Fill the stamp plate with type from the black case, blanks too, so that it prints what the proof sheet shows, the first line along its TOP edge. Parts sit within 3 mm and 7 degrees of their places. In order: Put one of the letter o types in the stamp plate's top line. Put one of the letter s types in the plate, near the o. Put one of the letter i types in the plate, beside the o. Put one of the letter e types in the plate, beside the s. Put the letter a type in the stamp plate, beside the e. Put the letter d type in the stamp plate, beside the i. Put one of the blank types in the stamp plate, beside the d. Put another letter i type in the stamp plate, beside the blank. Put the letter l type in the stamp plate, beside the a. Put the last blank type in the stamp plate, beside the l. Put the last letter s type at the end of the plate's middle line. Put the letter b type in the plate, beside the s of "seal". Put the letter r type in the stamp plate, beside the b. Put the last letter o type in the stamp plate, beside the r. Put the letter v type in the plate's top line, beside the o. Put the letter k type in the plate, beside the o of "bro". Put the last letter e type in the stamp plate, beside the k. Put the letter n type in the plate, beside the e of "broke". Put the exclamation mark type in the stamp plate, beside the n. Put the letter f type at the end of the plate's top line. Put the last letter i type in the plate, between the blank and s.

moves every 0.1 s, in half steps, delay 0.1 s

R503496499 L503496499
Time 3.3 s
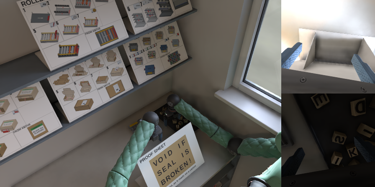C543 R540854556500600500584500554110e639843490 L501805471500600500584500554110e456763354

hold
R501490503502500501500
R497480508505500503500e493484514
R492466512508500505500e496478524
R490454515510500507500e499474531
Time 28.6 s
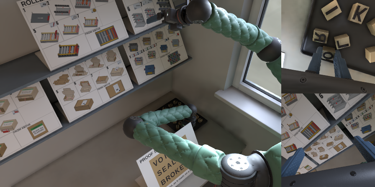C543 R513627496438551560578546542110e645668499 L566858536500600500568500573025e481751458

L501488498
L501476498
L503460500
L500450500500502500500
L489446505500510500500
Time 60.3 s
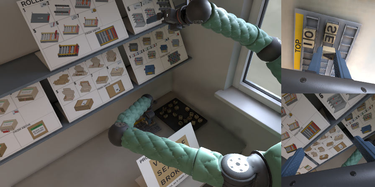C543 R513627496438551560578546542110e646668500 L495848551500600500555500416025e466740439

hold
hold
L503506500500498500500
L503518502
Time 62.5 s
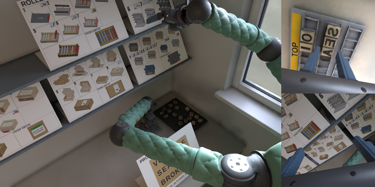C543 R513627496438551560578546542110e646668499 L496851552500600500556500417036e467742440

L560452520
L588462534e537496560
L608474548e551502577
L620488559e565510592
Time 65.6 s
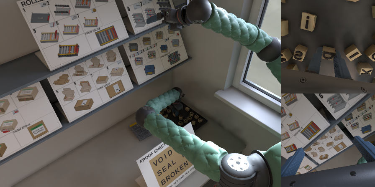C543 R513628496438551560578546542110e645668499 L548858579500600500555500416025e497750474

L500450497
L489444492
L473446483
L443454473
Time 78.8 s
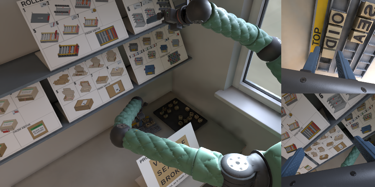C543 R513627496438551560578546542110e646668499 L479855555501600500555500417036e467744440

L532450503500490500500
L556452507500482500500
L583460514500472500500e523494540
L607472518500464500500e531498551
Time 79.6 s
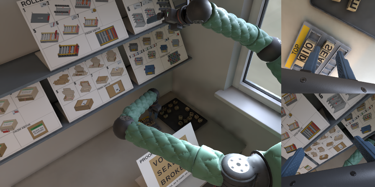C543 R513628496438551560578546542110e646668499 L509842561499600501581501442036e472738449

L624500521500460500500e555522568
L623506520502458501500e558520567
L623514520501460498500e562526568
L611520519501462498500e563532563
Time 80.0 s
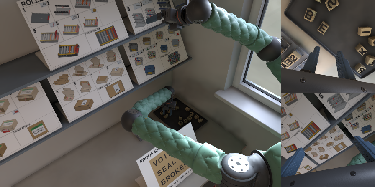C543 R513627495438551560578546542110e646668499 L535843566499600500595501469036e481740461

L595522518500468500500e560528557
L571522510500478500500
L541516504500486500500
L520512499
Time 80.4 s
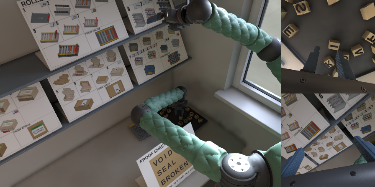C543 R513628496438551560578546542110e645668499 L555849570500600500600500491036e492743471

hold
L504498498
hold
hold
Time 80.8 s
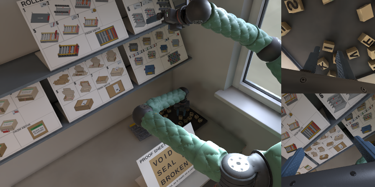C543 R513627495438551560578546542110e645668499 L557851570500600500600500494036e493745472

L502510501
L502522501500502500500
L502528501
L503526500
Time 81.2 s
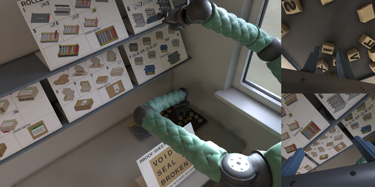C543 R513627496438551560578546542110e645668499 L557853570500600500600500493036e494747473

L502520497
L504510498502500501464
hold
hold
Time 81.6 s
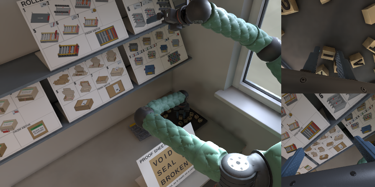C543 R513628496438551560578546542110e645668499 L557858571500600500600500493036e495749473

L501496498
hold
hold
hold
hold
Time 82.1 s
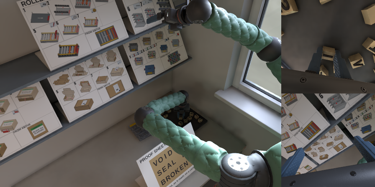C543 R513627496438551560578546542110e645668499 L557858571499600500600501493025e495750473

L502486497
L502476497
L501460498e504490505
L500450497e499482502
L486442495500504500500e492480497
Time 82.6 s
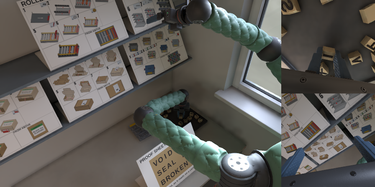C543 R513627496438551560578546542110e645668499 L557855571499600500600501493025e494747473

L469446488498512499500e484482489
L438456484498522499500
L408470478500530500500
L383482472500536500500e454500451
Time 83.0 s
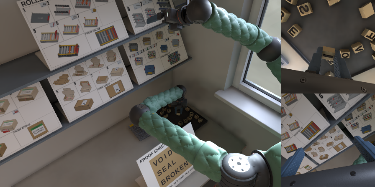C543 R513627496438551560578546542110e645668499 L550844569500600500599500484025e488741468

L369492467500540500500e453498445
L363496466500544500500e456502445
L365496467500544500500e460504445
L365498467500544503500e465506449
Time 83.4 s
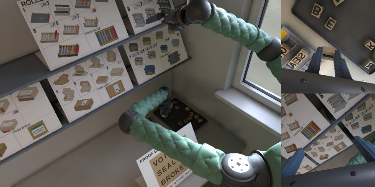C543 R513628495438551560578546542110e645668499 L522842563501600500590500456026e475739454

L365502467500544503500e470510452
L365508467499544502500e477514460
L374512468500540500500e483516469
L396514474500532500500e493518483
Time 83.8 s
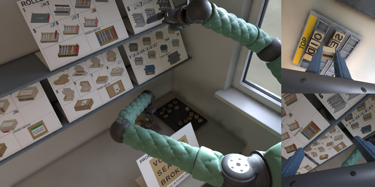C543 R513627496438551560578546542110e646668499 L492844556500600500571500430025e467739441

L423512481500524503500e499518494
L459506489500516503500e505516506
L483504493500508500500e508516513
L495498497
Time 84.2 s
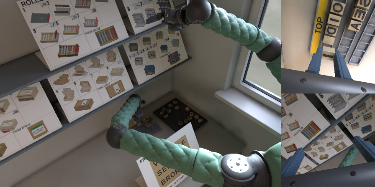C543 R513628495438551560578546542110e646668499 L475847552500600500556500417025e464740435

L500498497
hold
hold
L503508500
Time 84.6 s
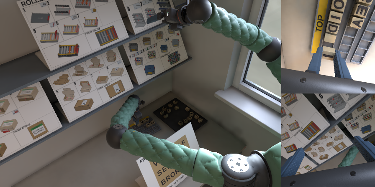C543 R513627496438551560578546542110e646668499 L474848552500600500556500417025e464740435

L503520502500502500500
L504524501
L503522500
L504520498502500501500
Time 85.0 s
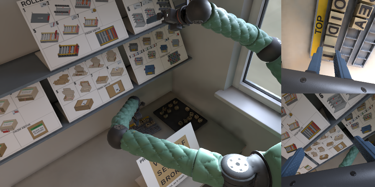C543 R513627496438551560578546542110e646668499 L474852552501600500555500416025e465742436

L504516498
L502508497
L501502498500500500511
hold
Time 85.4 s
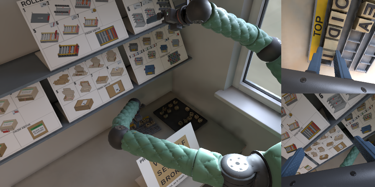C543 R513627496438551560578546542110e646668499 L474856552500600500555500416025e465744437

L504498498
hold
hold
hold
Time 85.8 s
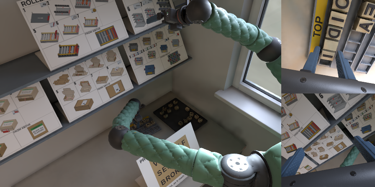C543 R513627496438551560578546542110e646668499 L474857552500600500555500416036e466745437

L501486498
L502476497
L507464497499502502500
L517454497499504502500e507486515
L539448496500510500500
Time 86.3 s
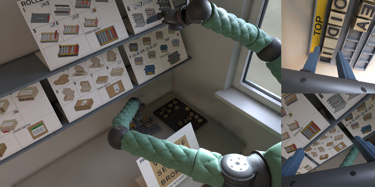C543 R513627496438551560578546542110e646668499 L474853552500600500554500416036e465743436

L565452491500516500500
L596460491500524500500
L619472490500530500500e515498530
L634484489500536500500e521502539
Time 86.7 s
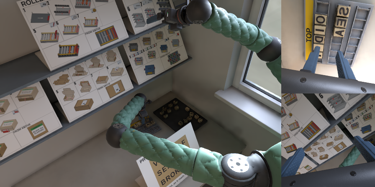C543 R513627496438551560578546542110e646668500 L487844551500600500544501410036e464738436

L642492489500538500500e527506548
L643498487498536499500e531512551
L641500486498536499500e534510556
L644502486500538500500e541512563
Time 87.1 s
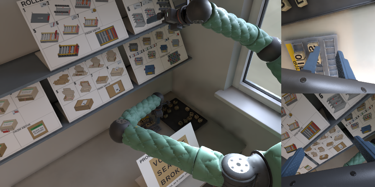C543 R513627496438551560578546542110e646668499 L516842549500600500519500402036e468737442

L643506487500538500500e544518562
L637514488500536500500e551524567
L630522488500534500500e554526567
L610524489500528500500e551524560
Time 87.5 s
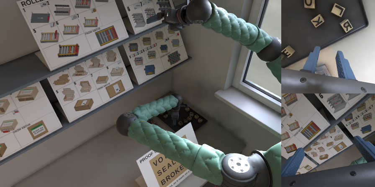C543 R513627496438551560578546542110e646668499 L545844547499600500492500400036e476739454

L582522491500520500500
L549518493500512500500
L522510496501506498500
hold
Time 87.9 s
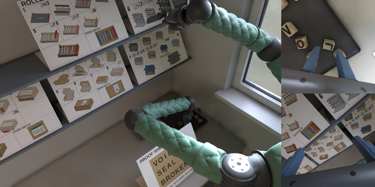C543 R513627496438551560578546542110e645668499 L563850546499600500476500403036e483742463

L504498498
hold
hold
hold
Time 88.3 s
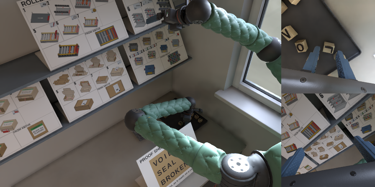C543 R513627495438551560578546542110e645668499 L564850545500600501475501403036e484743463

hold
L500498497
hold
hold
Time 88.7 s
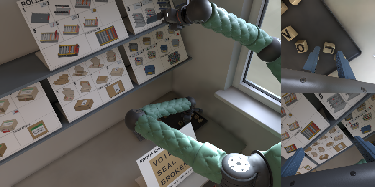C543 R513627496438551560578546542110e645668499 L564851546500600501475501403036e484743463

hold
hold
hold
L505510496
